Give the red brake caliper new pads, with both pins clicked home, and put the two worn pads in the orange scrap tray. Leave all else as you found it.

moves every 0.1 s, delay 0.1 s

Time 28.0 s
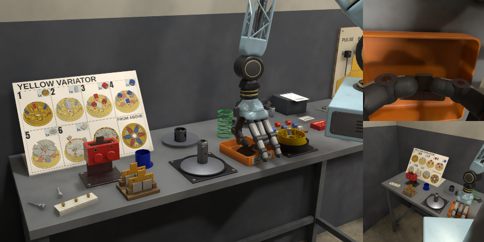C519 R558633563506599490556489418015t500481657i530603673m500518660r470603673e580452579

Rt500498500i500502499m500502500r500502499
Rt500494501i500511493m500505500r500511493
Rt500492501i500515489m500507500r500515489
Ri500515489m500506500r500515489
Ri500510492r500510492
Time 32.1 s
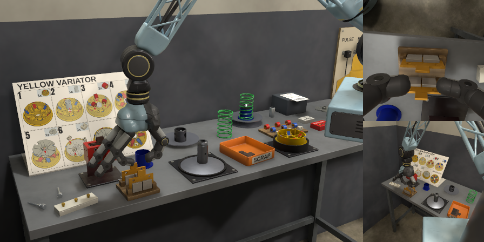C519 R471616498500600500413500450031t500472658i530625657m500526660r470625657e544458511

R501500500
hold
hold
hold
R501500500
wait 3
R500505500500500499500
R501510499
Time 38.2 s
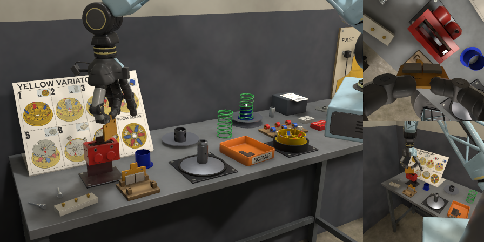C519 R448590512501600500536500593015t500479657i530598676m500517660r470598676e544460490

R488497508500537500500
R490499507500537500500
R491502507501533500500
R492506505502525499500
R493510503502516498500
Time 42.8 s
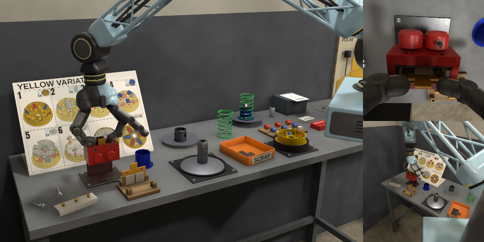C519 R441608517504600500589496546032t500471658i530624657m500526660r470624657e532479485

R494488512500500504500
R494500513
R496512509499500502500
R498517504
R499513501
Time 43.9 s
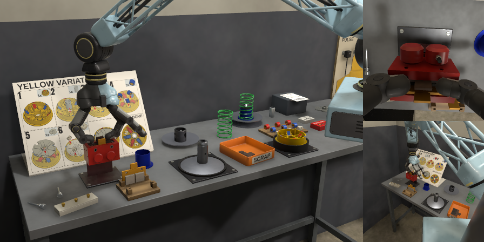C519 R439610521500600499589500546031t500471658i530624657m500526659r470624657e531479488

Rm500496500
Rt500503500m500496500
Rt500503500m500496500
Rm500496501
Rt500503500m500501500
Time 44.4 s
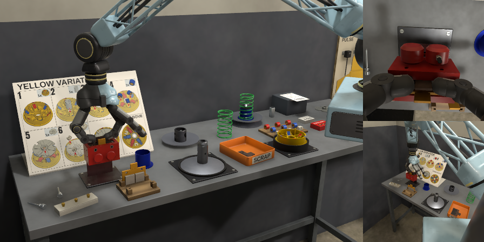C519 R439610521500600499589500546020t500477658i530624657m500520660r470624657e531479488

Rt500503498i500499501m500494497r500499501
Rt500512493i500495505m500479488r500495505
Rt500520487i500493506m500467477r500493506
Rt500522486i500493506m500465474r500493506
R500500500t500523486i500492506m500464475r500492506
Ri500492506r500492506
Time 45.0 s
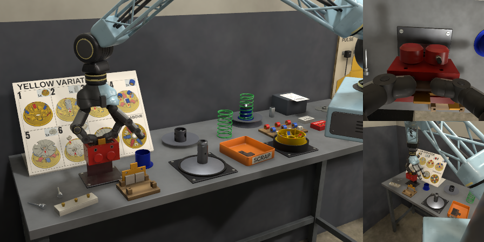C519 R439610521500600499589500546016t500479656i530618662m500518658r470619662e531479488

Ri500492506r500492506
Ri500492505m500464474r500492505
Ri500492505r500492505
hold
R500499500i500493504r500493504
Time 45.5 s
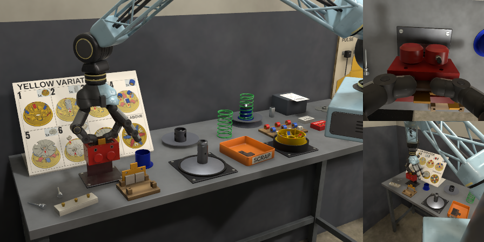C519 R439610521501600500589500546015t500479657i530606671m500518659r470606671e531480488

R500495500
R500491500
R500486500i500496502m500464473r500496502
R500481500
R500477500
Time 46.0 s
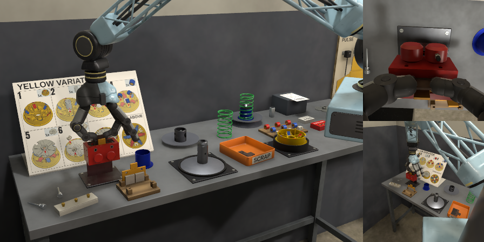C519 R439608521501600500589500546015t500480657i530599675m500518660r470599675e532479488

R500467500e509487496
R500459500i500498501m500464472r500498501e511484496
R503456501e514480498
R510461504e516476501
R520478509500496500500e516476504
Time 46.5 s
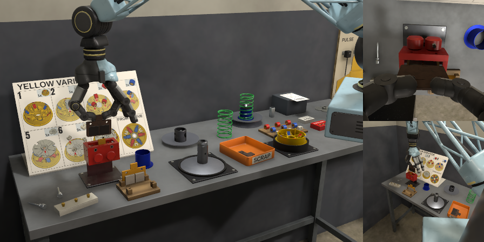C519 R439593521500600499589500546015t500480657i530597676m500518660r470597676e536471487

R527490512500488500500
R535496515500482500500
R542497518501480500500
R547499519501480499500
R548500520500480499500
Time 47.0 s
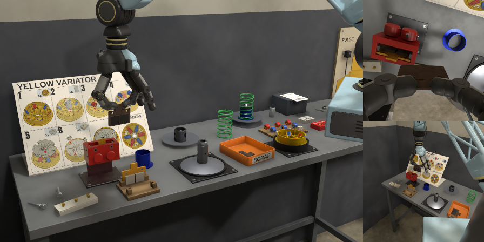C519 R456586528499600500575501567015t500480657i530597676m500518660r470597676e546458491

R548501521500480499500
R549500521500480499500
R549500520500480499500
R549500520500480500500
R548501521501481500500
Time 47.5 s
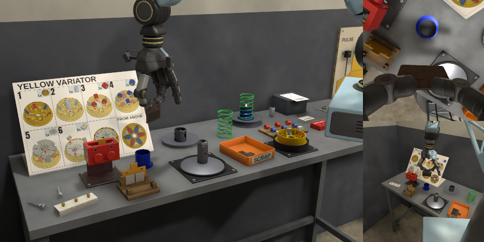C519 R480587538499600499546501589015t500480657i530597676m500518660r470597676e559444500

R549500520501480499500
R548500520500480499500
R548501521500480499500
R549501521500481499500
R549501520500480499500
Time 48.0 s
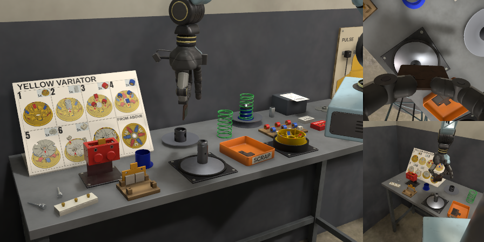C519 R505588549499600500513500599015t500480657i530597676m500518660r470597676e572434510

R549500520500480500500
R549500521500480499500
R549500520500480499500
R548501520501480499500
R548502520501480500500
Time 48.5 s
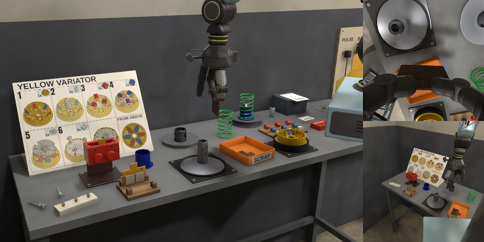C519 R529588559499600499477500597015t500480657i530597676m500518660r470597676e586427520

R548502520500480500500t500522486m500463471r500499500
R546507519500481499500
R542514518500482499500
R537524516500487499500
R534536515
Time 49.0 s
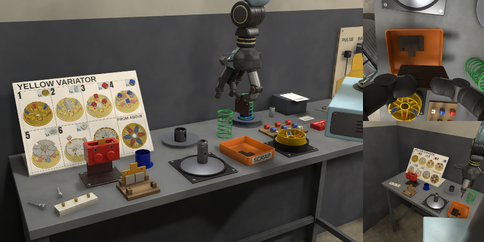C519 R552592569499600499447500584015t500480657i530597676m500518660r470595676e596424528

R530544512
R524547510501500499500
R517539507
R511527504
R506514502
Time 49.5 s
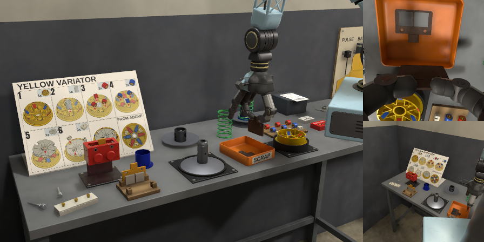C519 R564613574500600500444500583015t500480657i530597676m500518660r470596676e585432546

R503505501
hold
hold
R499505500
R499511499
R498519499
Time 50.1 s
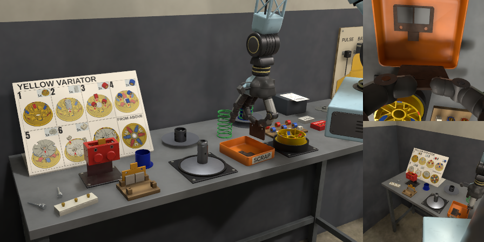C519 R565616574500600500444500583015t500480657i530597676m500518660r470596676e583435550

R497522498500499501500
R496523497
R495520496501500501500
R489514492503500502500
R483509488504500503500
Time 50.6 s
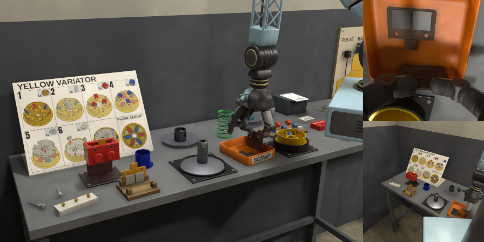C519 R563626573499600500444499583015t500480657i530597676m500518660r470596676e576443560

R480510486505500504500
R481514487505500504500
R485515490504500504500t500521488m500463471r500499500
R490513494503500503500t500516490m500470479
R495506497502500502500t500506496m500489495
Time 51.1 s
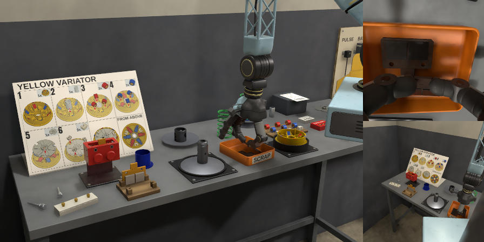C519 R555632567494600508444490582014t500479658i530597676m500517660r470595676e568448558

Rt500500498m500501500r500501500
Rm500502500
Rt500499499
Rt500498500i500504498m500503500r500504498
Rt500494501i500515491m500506500r500516491
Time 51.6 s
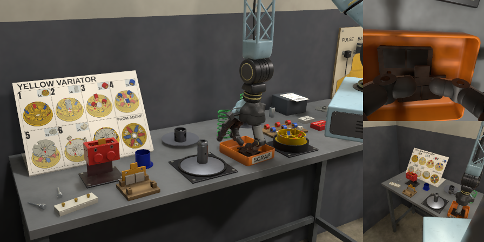C519 R554634567493599510444488582016t500479657i530597676m500518660r470596676e566449559

Rt500493501i500517490m500508500r500522487
Ri500516490r500519488
Ri500515489r500514490
Ri500511491r500508493
Ri500508493r500506495
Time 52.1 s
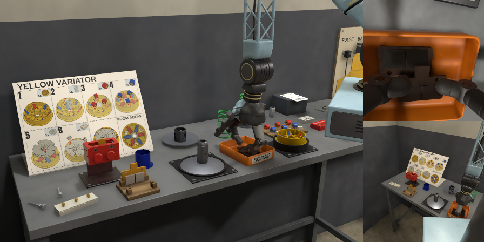C519 R554634567493599510444488582029t500473657i530614666m500526660r470617664e566449559

Rr500504497
hold
Ri500501499
Rr500501499
hold
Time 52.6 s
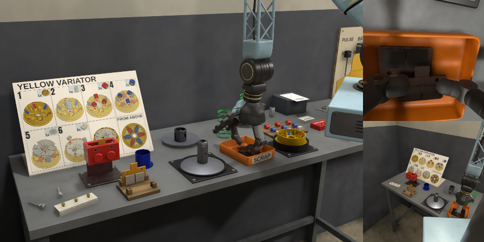C519 R554634567493599510444488582032t500472658i530624657m500526660r470623659e566449559

hold
R500493500
R500484500499500499500
R500468500497500498500
R499456500496500497500
R498446500495500497500
R496445498495499496500e535466450
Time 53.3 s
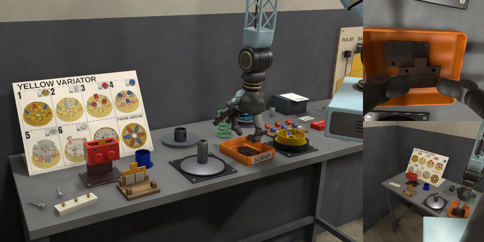C519 R554625567494600507444491582032t500472658i530624657m500526660r470623659e573440548

R488454494495495496500e528476459
R480467489497491497500e515486470
R469482481499485498500e501495478
R463493475500481499500e491501484
R459499473500479499500
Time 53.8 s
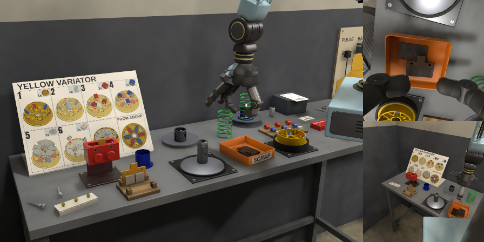C519 R546602562499600500435499576032t500472658i530624657m500526660r470623658e585429530

R457500472500480500500
R457500472500480500500
R457500472500480501500
R457500472499479501500
R457501472499479500500
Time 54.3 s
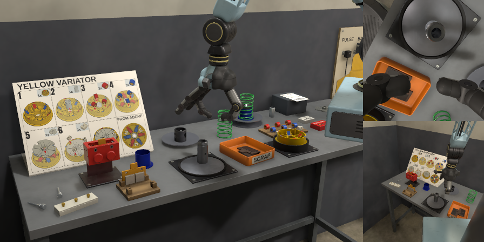C519 R527602549500600500414500551032t500472658i530624657m500526660r470623658e577432523

R457500472500480500500
R457500472500480501500
R458500472500480501500
R458500473500479501500
R457500472500479501500
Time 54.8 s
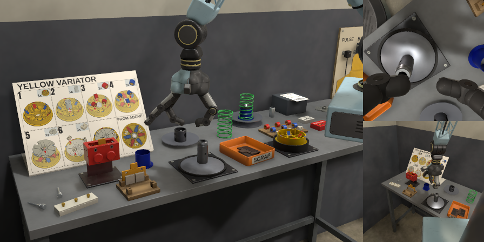C519 R504602534500600500401500513032t500472658i530624657m500526660r470623658e567438519

R457500472500480501500
R458500472500480500500
R458501472500480500500
R457501472499480501500
R458501473499480501500
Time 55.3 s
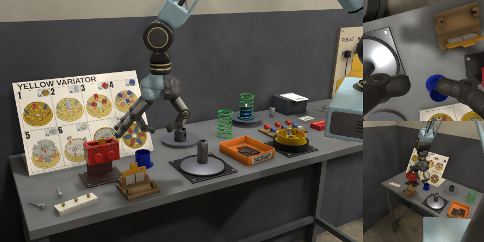C519 R482602519500600500403500477032t500472658i530624657m500526660r470623658e557445516

R463503477500482501500
R470509481500484501500
R481521488500491501500e481520495
R491532495e480521495
R498532498
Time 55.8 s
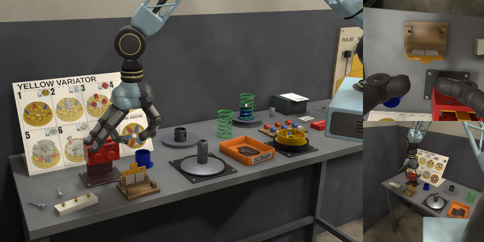C519 R466605509500600500413500451032t500472658i530624657m500526660r470623658e547455515

R500523499500500501500
R501510501
R501503501
hold
hold
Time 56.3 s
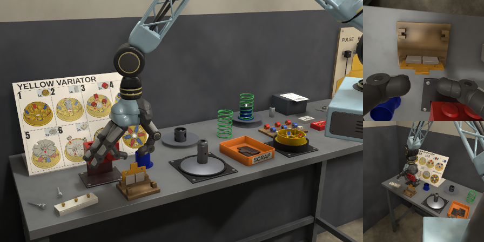C519 R465616508499600500413499450032t500472658i530624657m500526660r470623658e542460514

R501505500
R501510500500499499500
R501515500
R500516501
R501516501
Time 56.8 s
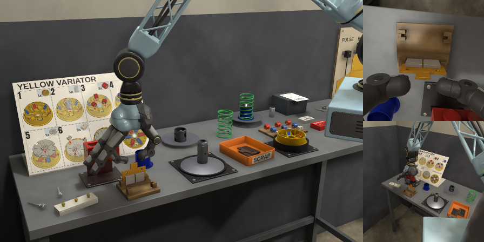C519 R465621508500600500414500449032t500472658i530624657m500526660r470623658e540463514

R500512500
R500507500
hold
hold
Rt500502500m500499500
Rt500505500m500495500
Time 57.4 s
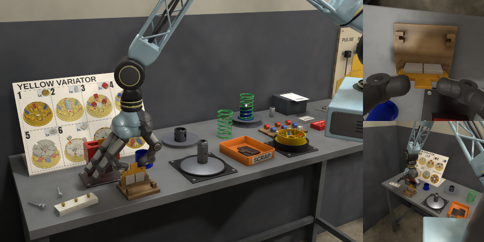C519 R465625508500600500414500449032t500472658i530624657m500526660r470623658e537466514

hold
Rm500495500
Rt500503500m500495500
Rm500495500
Rt500503500m500495500
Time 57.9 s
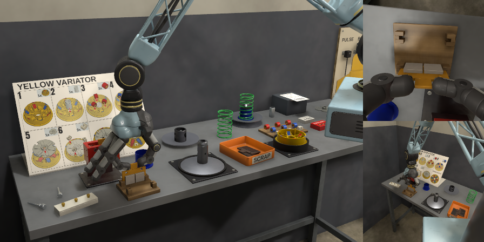C519 R465625508500600500414500449022t500476658i530624657m500521660r470623658e537466514

Rt500502498m500494497r500501499
Rt500512493i500495505m500479488r500498501
Rt500520487i500493506m500468476r500495505
Rt500523485i500493506m500465473r500492506
Rt500524486i500492506m500464474r500492506
Ri500492506r500492506
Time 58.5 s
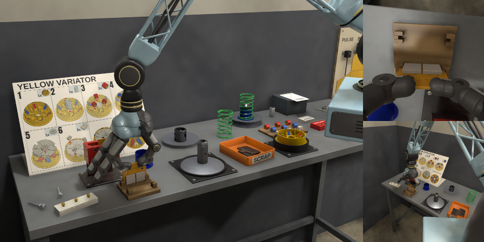C519 R465625508500600500414500449015t500479656i530618662m500517659r470617664e537466514

Ri500492506r500492505
Ri500492505m500463473r500493505
Ri500492505
R500497500i500493504r500495503
R500492500i500492504m500463472r500500499
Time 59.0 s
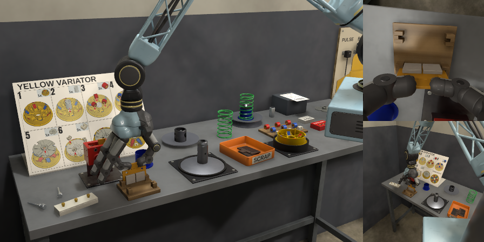C519 R465625508500600500414500449015t500479657i530607670m500517659r470607671e537466514

R500483500
R500475500i500494503r500499500
R500465500i500494503r500494503
R500457500r500492504
R496451502
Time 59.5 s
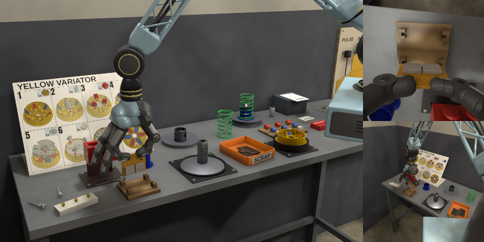C519 R465616508500600500414500449015t500479657i530598675m500517660r470604672e542460514

R488451505r500495502
R476457511499501499500
R465468516499502499500
R459478521500503500500
R457485521
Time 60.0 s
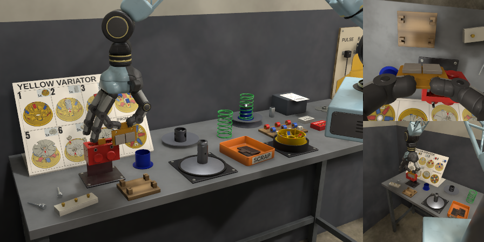C519 R458595511500600499413500450015t500479657i530595676m500517660r470596675e548454517

R462492517500502501500
R472502514498501502500
R483511509497501503500
R493513505497501503500
R499510501498500503500
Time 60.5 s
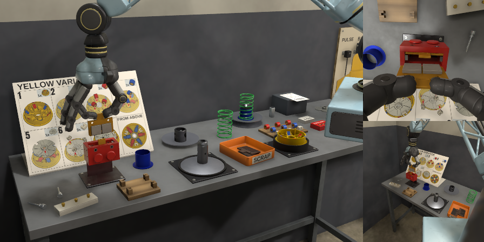C519 R440592520499600497412498453015t500479657i530595676m500517660r470596675e540463522

R501505500
hold
hold
R500503500
R500506500501500499500
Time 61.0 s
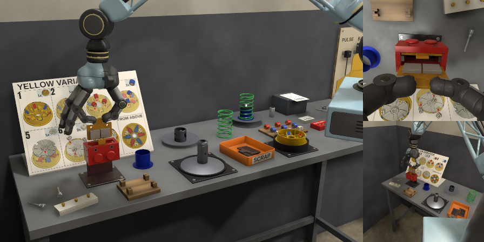C519 R439595520496600496412495453015t500479657i530595676m500517660r470596675e540464523

R500508500
R499509500
R500511501
R500513502
R500515501
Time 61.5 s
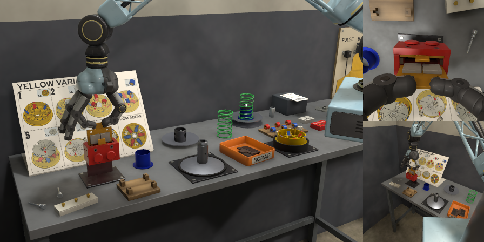C519 R439599520497600496412496453015t500479657i530595676m500517660r470596675e538466523

R500515500
R500516500
R500515500
R500512500
R501508500t500518490m500470480r500499501
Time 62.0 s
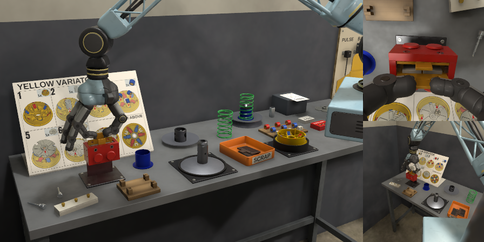C519 R439607520497600496412496453015t500479657i530595676m500517660r470596675e535470523

R501505500t500506497m500488495r500499500
Rt500499500m500499500r500501500
Rm500500501r500501500
Rt500499500m500500499
Rt500499500m500500499
Rt500497500m500502499r500499500
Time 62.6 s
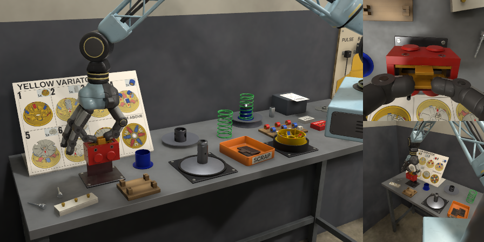C519 R439609520497600496412496453019t500477657i530595676m500519660r470597676e534471523

Rt500493500i500510495m500507499r500509495
Rt500491501i500517491m500509500r500516491
Rt500495501i500519489m500507500r500519489
Rt500499501i500516489m500502501r500516489
Ri500512491r500513490
Ri500510491m500499500r500510492
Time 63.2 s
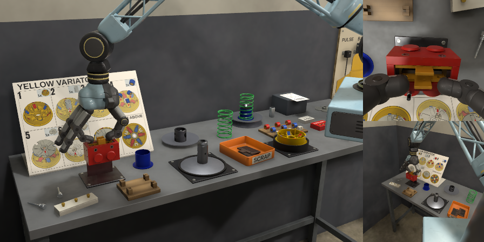C519 R439609520497600496412496453034t500470657i530613666m500528660r470614665e534471523

Ri500507494
hold
Ri500503498
hold
hold
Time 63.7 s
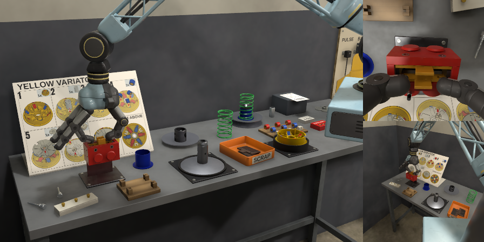C519 R439609520497600496412496453032t500471658i530625657m500527660r470624657e534471523

R500494500t500503500m500496500
R499487499t500502499i500499501m500496498
R494480494t500510495i500497503m500483492r500497502
R486480487500502500500t500518491i500493506m500472484r500494505
R474487476500503500500t500501501i500500499m500501502r500501499
